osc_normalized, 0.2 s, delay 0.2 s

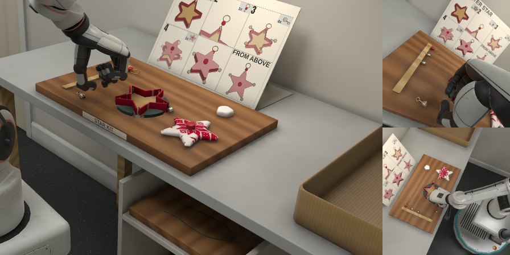R 476 230 60, -1 0 -100, 100 -1 -1, 5, tips 24 47 155, 25 86 157, 9 61 106, -14 57 94, -30 56 84. Camera -249 -832 656, 62 62 -47, 73 -67 8

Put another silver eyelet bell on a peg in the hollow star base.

[-0.030, 0.043, -0.040, 0.004, -0.041, -0.034, 0.93, 0.000, 0.000, 0.000, 0.000, 0.000, 0.000, 0.000, 0.000, 0.000, 0.000, 0.000, 0.000, 0.000, 0.000, 0.000]
